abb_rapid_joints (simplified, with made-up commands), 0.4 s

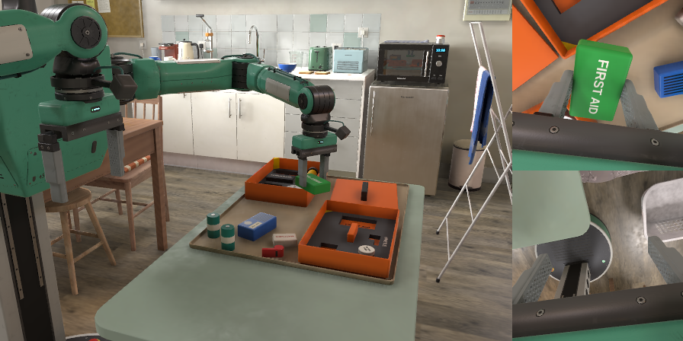R joints 113 60 -92 127 -70 97 -112, 431 -255 291, 0 0 -100, 0 -100 0, 110. L joints 90 55 -95 96 90 -85 2, 609 343 120, 0 0 -100, -62 -79 0, 53. Torso joints 583. Base. Camera 895 -741 510, -36 88 -31, 93 38 0
T_ROB_R: MoveAbsJ [112.7,60.0,-91.8,126.5,-70.3,97.4,-112.3], v10, fine, tool0;
T_ROB_R: g_MoveTo 110.0;
T_ROB_L: MoveAbsJ [90.4,55.4,-95.3,96.1,89.8,-84.9,2.5], v10, fine, tool0;
T_ROB_L: g_MoveTo 53.1;
Set_torso [582.8];
Set_base [0.0,0.0,0.0];

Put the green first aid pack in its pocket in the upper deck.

T_ROB_R: MoveAbsJ [112.6,60.0,-91.9,126.7,-70.4,97.3,-112.3], v10, fine, tool0;
T_ROB_L: MoveAbsJ [90.4,47.8,-95.9,82.9,91.0,-84.2,13.8], v200, fine, tool0;
T_ROB_L: g_MoveTo 49.2;
Set_torso [584.0];
